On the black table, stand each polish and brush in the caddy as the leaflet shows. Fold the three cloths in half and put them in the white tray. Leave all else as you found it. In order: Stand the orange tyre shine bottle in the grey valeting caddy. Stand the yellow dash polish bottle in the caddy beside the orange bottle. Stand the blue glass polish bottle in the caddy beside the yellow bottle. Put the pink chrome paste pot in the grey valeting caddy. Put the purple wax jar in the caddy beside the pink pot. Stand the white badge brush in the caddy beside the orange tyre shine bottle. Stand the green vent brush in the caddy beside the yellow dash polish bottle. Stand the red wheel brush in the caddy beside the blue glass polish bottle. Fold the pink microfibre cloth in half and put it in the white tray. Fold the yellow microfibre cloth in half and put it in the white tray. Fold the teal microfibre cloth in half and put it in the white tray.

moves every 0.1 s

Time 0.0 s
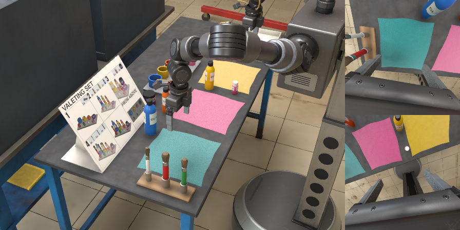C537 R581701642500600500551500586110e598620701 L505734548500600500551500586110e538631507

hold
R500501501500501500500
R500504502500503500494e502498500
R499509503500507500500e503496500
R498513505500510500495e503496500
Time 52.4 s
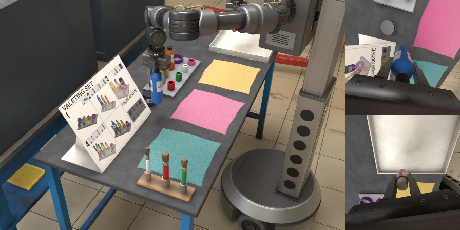C537 R584737765500600500598500482028e620638804 L484732614500600500592500460051e509643562

L505499546e484494535
L503499546
L500499546
L498498545501501500500
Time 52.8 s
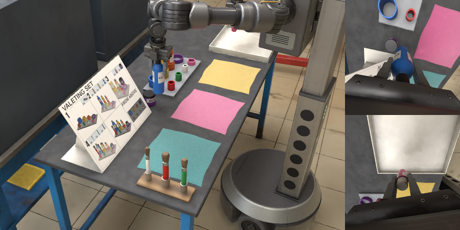C537 R584737765500600500598500482028e620638804 L484732632500600500592500460051e503641577

L496498545
L494499545500501501500
L494499545500501501500
L494499545
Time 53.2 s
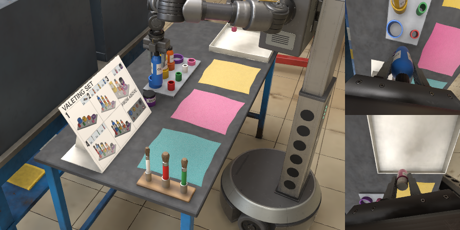C537 R584737765500600500598500482028e620638804 L482732650500600500591500459051e499641594

L494498544500501500500e497498544
L493500544e499498546
L494503540
L495509534501501501500
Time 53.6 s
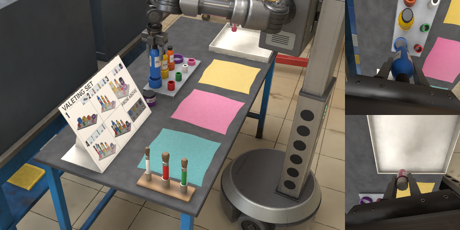C537 R584737765500600500598500482028e620638804 L479733667500600500591500458051e498642611

L497512520
L498512508
L500507501500500500500
hold
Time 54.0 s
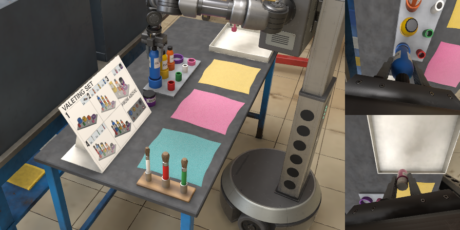C537 R584737765500600500598500482028e620638804 L479737670499600500590501457051e498645617

hold
hold
hold
hold
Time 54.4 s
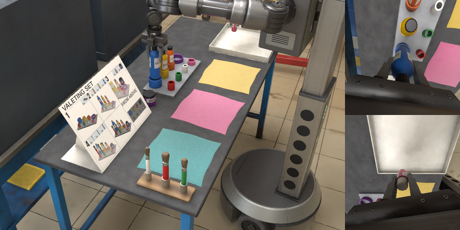C537 R584737765500600499598500482028e620638804 L479737671499600500590501457051e498645617

L500499499
L501500498
L501501499
L501502499
